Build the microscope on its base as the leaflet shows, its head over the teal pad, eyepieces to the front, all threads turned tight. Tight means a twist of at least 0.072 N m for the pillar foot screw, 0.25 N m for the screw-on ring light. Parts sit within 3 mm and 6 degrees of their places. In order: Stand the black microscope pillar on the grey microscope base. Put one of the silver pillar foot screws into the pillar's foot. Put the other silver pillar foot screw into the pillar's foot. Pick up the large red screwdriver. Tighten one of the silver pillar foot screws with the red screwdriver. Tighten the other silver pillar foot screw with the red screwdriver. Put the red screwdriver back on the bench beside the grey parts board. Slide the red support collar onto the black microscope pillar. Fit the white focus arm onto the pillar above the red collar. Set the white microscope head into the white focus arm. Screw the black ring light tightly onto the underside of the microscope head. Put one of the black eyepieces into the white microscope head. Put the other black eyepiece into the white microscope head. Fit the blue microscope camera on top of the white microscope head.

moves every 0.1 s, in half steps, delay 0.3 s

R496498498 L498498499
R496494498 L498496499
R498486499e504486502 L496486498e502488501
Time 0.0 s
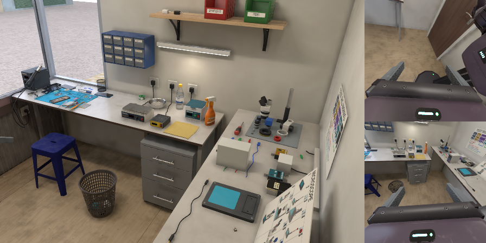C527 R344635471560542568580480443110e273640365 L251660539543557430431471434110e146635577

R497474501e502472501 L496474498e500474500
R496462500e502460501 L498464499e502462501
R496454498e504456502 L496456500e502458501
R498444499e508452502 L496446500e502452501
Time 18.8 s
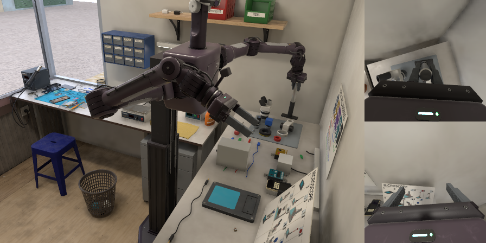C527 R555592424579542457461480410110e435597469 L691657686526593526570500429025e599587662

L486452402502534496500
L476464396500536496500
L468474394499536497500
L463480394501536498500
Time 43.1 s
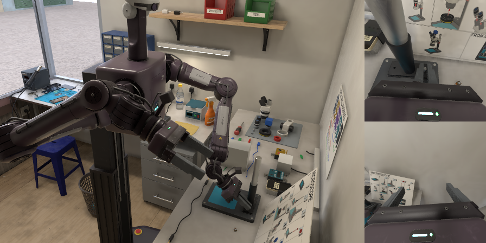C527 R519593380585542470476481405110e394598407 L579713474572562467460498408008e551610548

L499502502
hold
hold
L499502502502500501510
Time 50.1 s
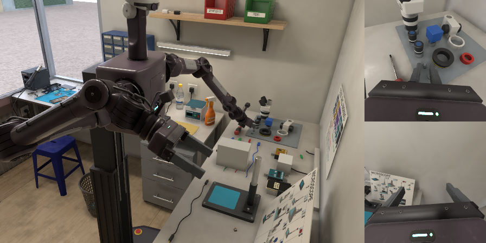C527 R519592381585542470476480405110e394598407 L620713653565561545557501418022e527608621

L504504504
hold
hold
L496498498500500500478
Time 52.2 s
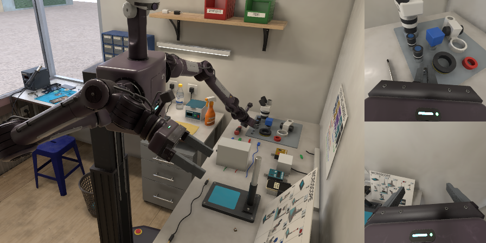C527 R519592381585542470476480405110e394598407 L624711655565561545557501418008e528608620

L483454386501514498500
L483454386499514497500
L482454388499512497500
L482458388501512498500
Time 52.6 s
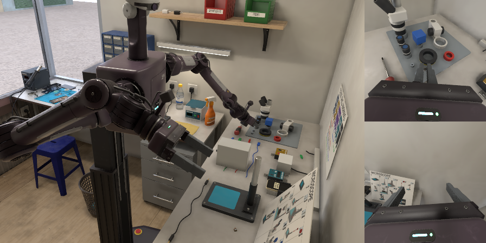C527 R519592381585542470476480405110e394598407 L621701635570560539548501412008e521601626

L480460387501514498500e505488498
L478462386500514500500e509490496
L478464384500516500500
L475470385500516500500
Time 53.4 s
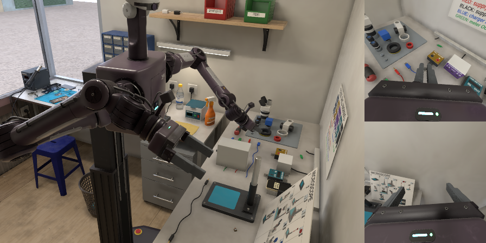C527 R519592381585542470476480405110e394597407 L612684587577559524529500404008e520597627

L467500383500522500500e544512461
L464512384499524502500e546514456
L461520385499524502500e549516446
L460526388499524502500
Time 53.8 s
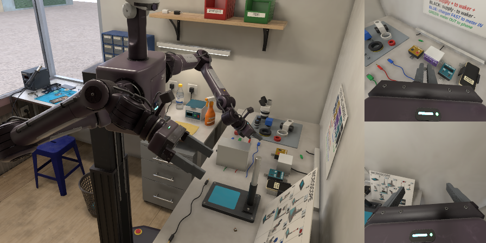C527 R519592381585542470476480405110e394597407 L604681557580559510512501401008e531600619

L461534391499526502500
L460542393499526502500
L459548394499526502500
L459554399499526502500
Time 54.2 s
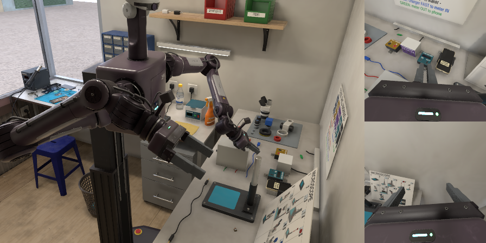C527 R519592381585542470476481405110e394597407 L597686535580560497496501400008e539602610

L461558404500526500500
L464560411500526500500
L475552434499520502500
L487540460499514502500
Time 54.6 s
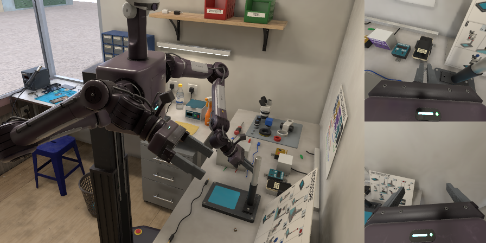C527 R519593380585542470476481405110e394597407 L587698508577561480474501403008e549609588

L493524483500510500500
L497508496
L500500500
hold
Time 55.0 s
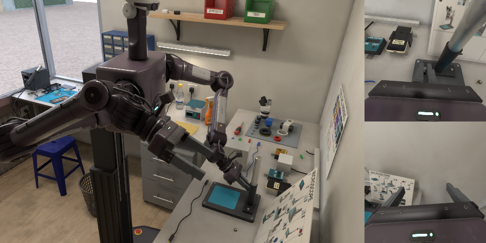C527 R519593380585543470476481405110e394597407 L583708495573561470462500407008e551613578

hold
hold
hold
hold
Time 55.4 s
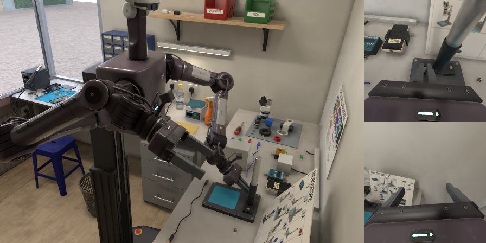C527 R519593381585542470476481405110e394598407 L582710495573561469460501408008e551613576

L497498505
L499498506
hold
L498500504
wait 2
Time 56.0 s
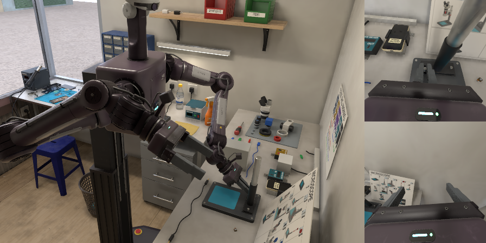C527 R519593380585542470476481405110e394598407 L582709495573561469460501408008e551613577

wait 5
L508498497497500501500
L516498495495500502500
L519498494494500504500
L517498493
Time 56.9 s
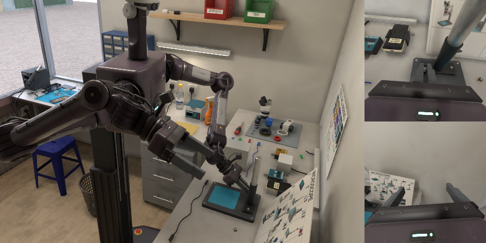C527 R519593380585542470476481405110e394598407 L583710495573561469460501408008e551613577

L509502496497500501500
L502508501
L499510502
L497510501
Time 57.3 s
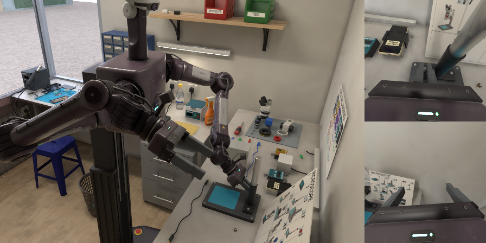C527 R519593381585542470476481405110e394597407 L587710493572562467460497408008e551613577

L498510504e495514502
L498510504e492518507
hold
hold
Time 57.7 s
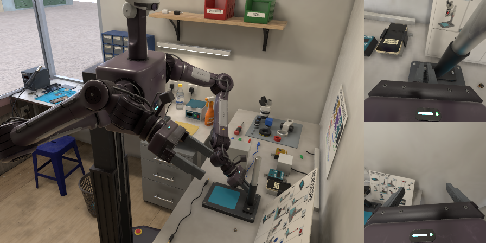C527 R519593380585542470476481405110e394598407 L587712493571561466460496408008e551615576

hold
L492502507
L487492507
L483486507
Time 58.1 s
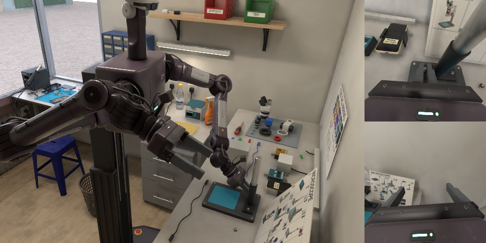C527 R519593381586542470476481405110e394597407 L587712493572561466460496408008e550617577

L480486508
L484486510
L487488509
hold
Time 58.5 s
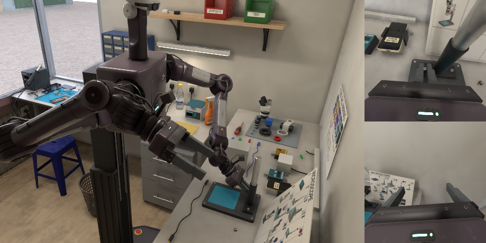C527 R519593380585543470476481405110e394598407 L584711494571562466460496408008e550616578

hold
hold
hold
hold
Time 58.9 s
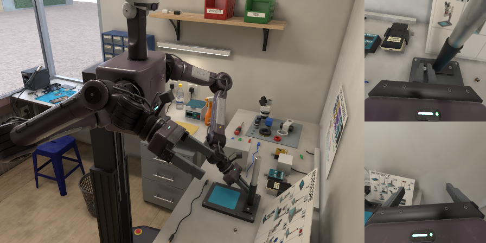C527 R519593381585542470476481405110e394598407 L582710495571561467460496408008e550615579

hold
L505500498502500505500
L512500495504500513500
L513500496506500514500
L512500499506500514500
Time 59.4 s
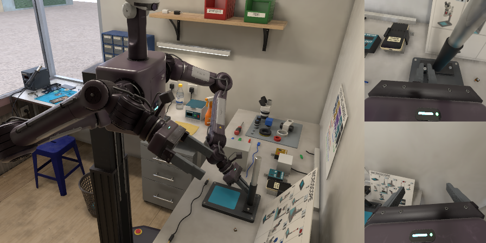C527 R519593381585542470476481405110e394598407 L582710495571561467460496408008e550615579

L513500497506502514500
L512502499506500514500
L506506501
L499506502
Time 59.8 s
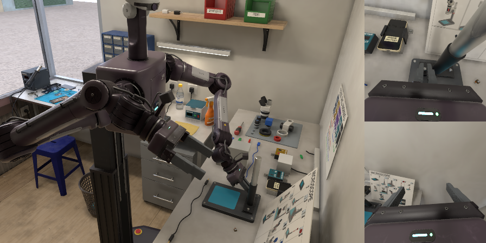C527 R519593380585542470476481405110e394598407 L585710493565570469461496408008e549616582

hold
L499500502
hold
hold
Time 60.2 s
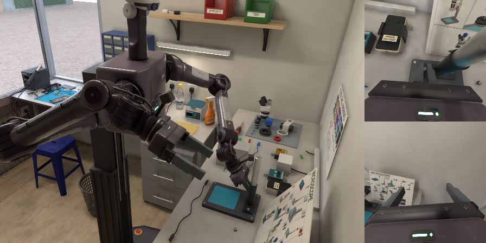C527 R519593380585542470476481405110e394598407 L587711493560575471461496408008e548617582

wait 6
L499502502
L499506502
L498506504
L496506503500502500500
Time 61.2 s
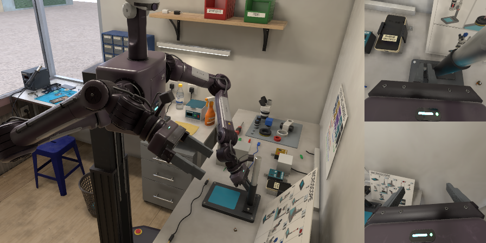C527 R519593380585542470476481405110e394598407 L587712493560574471461496408008e548618581

hold
hold
hold
hold
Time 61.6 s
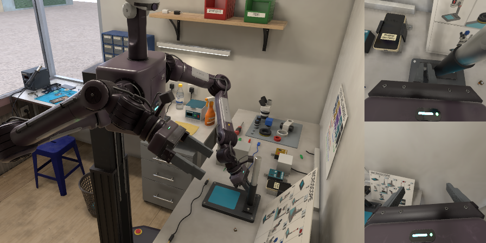C527 R519593380585542470476481405110e394598407 L587713493560575471460497408008e548618581

L499502502
L499506502
L499508502
L499508502
L499506502
hold
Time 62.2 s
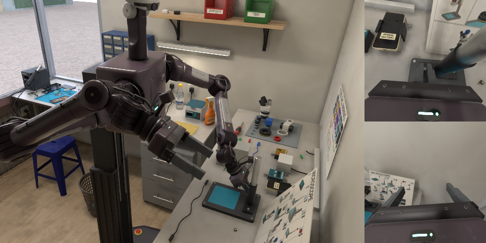C527 R519593380585542470476481405110e394598407 L587714493560574471460497408008e548619580

hold
L497500501499500502510
L497500501499500502506
L497500501500500500500
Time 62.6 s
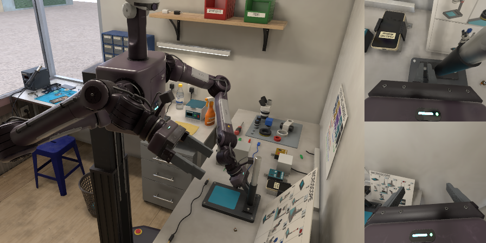C527 R519593381586542470476481405110e394598407 L587715493560574471460497408008e548619580

hold
L499500502
hold
hold
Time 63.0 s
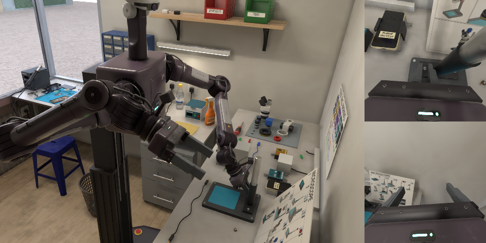C527 R519593381585542470476481405110e394598407 L587715493560575471460497408015e548619580

hold
L484480510
L470458521500498500500
L475438537500490500500
L486428555500480500500
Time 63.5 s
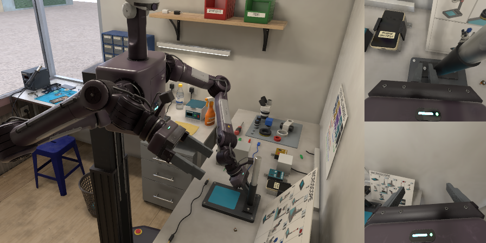C527 R519593380585542470476481405110e394598407 L586715493560575471460497408014e548619580

L500420576500474500500
L510420592500472500540
L515424604500472500500
L516430611502470501500
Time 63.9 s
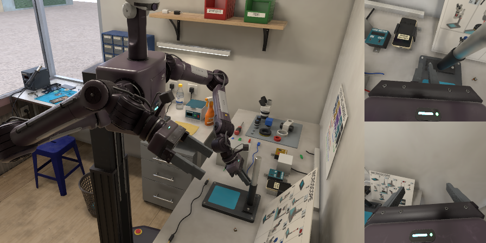C527 R519593381586542470476481405110e394598407 L582701502562575477470497405014e546615590

L517440618503468499500e469478554
L517452623503466499500e470474552
L517466627503464499500e464478549
L514482632503462499500e461478547
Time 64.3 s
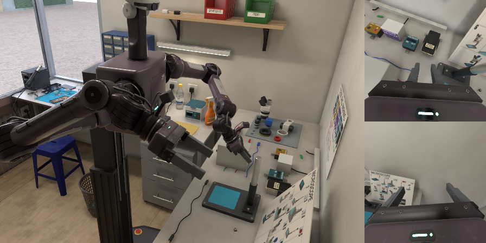C527 R519593381586542470476481405110e394598407 L585685525566575492491497400036e539611606

L513496636502462496500e455476545
L512506633502462496500
L508518631502460496500
L506526631504460496500
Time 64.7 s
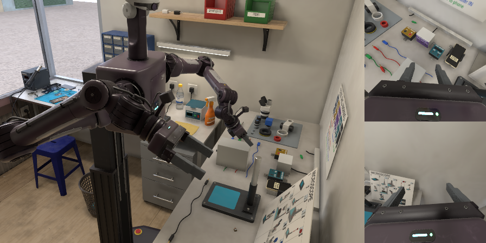C527 R519593381586542470476481405110e394598407 L590678557566574513521498402054e528604621

L503532629504462496500
L500534625504462496500
L498536624504462496500
L497540626504462496500
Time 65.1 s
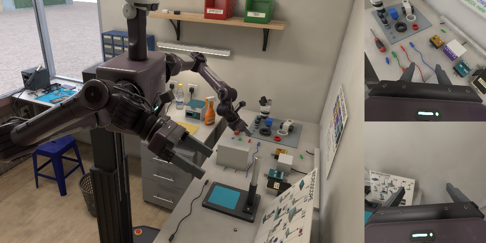C527 R519592381585542470476480405110e394598407 L592683582562572531546499411054e521602626

L497542623504462496500
L495542623504460496500
L495544618506460496500
L495544609505464498500e521518484
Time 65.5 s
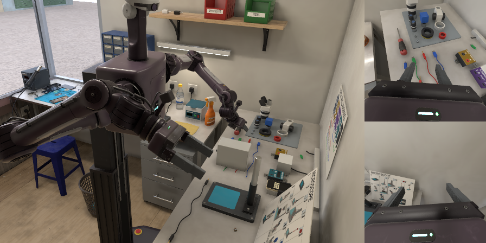C527 R519592381585542470476480405110e394598407 L592692610552569551570499429054e516601629

L496540585505470498500
L500532554504478497500
L496520525
L498506508500496500500
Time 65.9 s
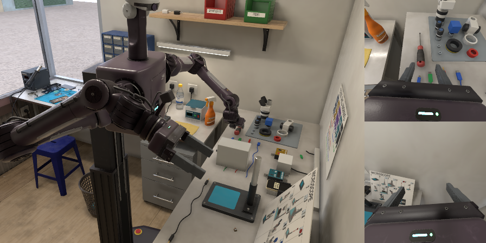C527 R519592381585542470476480405110e394598407 L592702636536565566588500452054e518605627

L496500503
hold
hold
hold
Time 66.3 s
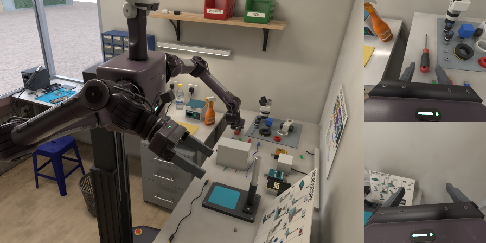C527 R519592381585542470476480405110e394598407 L592706641531564570591500459054e521608625

hold
hold
L497498496
hold
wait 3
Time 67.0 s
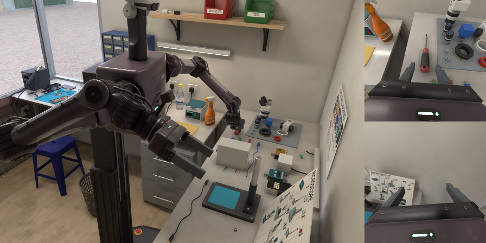C527 R519592381585542470476480405110e394598407 L592706641531564570591500459054e521608625

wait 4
L503514508
L505532516
L506540519501498498500
L509538518
L506534514
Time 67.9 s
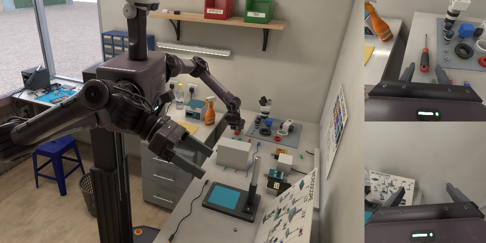C527 R519592381585542470476480405110e394598407 L592707641531564570591500459054e522609624

L503526513
L501518512
L500514509
L500508504
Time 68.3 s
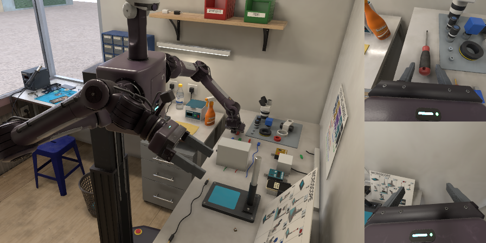C527 R519592381585542470476480405110e394598407 L594716645531564570592500460054e524613621

hold
hold
L498498499500500500460
L500498500500500500460
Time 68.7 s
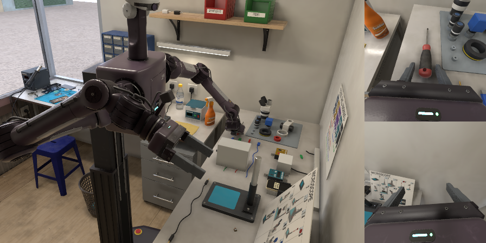C527 R519592381585542470476480405110e394598407 L595720647531564570592500460054e525615619

L500498500500500500460
hold
hold
L498498499500500500462
hold
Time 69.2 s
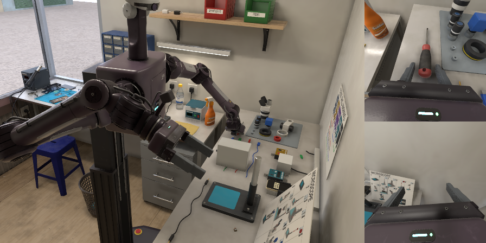C527 R519592381585542470476480405110e394598407 L595720647531564570592500460045e525616619

hold
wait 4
L498474499
L498448495497500501500
L503428477488500505500
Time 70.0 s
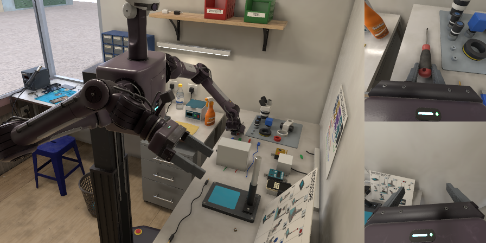C527 R519592381585542470476480405110e394598407 L595720647531564570592500460032e525616619

L510420449478502509500
L518420424472502511500
L522428406471502513500
L525434396471502513500e529484483
